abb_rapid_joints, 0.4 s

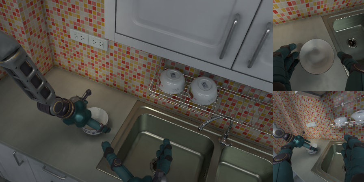R joints 64 39 6 123 83 72 -73, 581 -391 298, 82 57 -8, 54 -80 -27, 202, tips 0 -119 232, 37 116 235, 0 116 235, -37 116 235. L joints -28 61 -15 110 16 -22 74, 769 -84 96, 57 -19 -80, -30 -95 0, 167, tips 0 96 232, 37 -104 234, 0 -99 235, -37 -104 234. Torso joints 223. Camera 66 -541 1156, 66 23 -71, 40 -91 8
T_ROB_R: MoveAbsJ [64.1,38.9,6.1,123.3,82.5,72.0,-72.8], vmax, fine, tool0;
T_ROB_R: g_MoveTo 201.7;
T_ROB_R: Set_thumb [0.0,-119.0,232.1];
T_ROB_R: Set_index [36.8,116.3,234.7];
T_ROB_R: Set_middle [0.0,116.3,234.7];
T_ROB_R: Set_ring [-36.8,116.3,234.7];
T_ROB_L: MoveAbsJ [-28.2,61.2,-15.3,110.1,15.6,-21.5,74.3], vmax, fine, tool0;
T_ROB_L: g_MoveTo 167.4;
T_ROB_L: Set_thumb [0.0,96.3,231.8];
T_ROB_L: Set_index [36.8,-103.7,234.3];
T_ROB_L: Set_middle [0.0,-99.4,235.4];
T_ROB_L: Set_ring [-36.8,-103.7,234.3];
Set_torso [223.3];

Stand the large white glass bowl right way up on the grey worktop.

T_ROB_R: MoveAbsJ [63.7,38.5,6.2,122.9,82.7,71.4,-72.4], vmax, fine, tool0;
T_ROB_R: Set_thumb [0.0,-116.5,232.1];
T_ROB_R: Set_index [36.9,113.8,234.7];
T_ROB_R: Set_middle [0.0,113.8,234.7];
T_ROB_R: Set_ring [-36.9,113.8,234.7];
T_ROB_L: MoveAbsJ [-28.5,60.6,-15.5,110.3,15.8,-21.1,74.2], vmax, fine, tool0;
T_ROB_L: g_MoveTo 171.0;
T_ROB_L: Set_thumb [0.0,99.0,231.2];
T_ROB_L: Set_index [36.9,-100.7,234.3];
T_ROB_L: Set_middle [0.0,-99.4,234.6];
T_ROB_L: Set_ring [-36.9,-100.7,234.3];
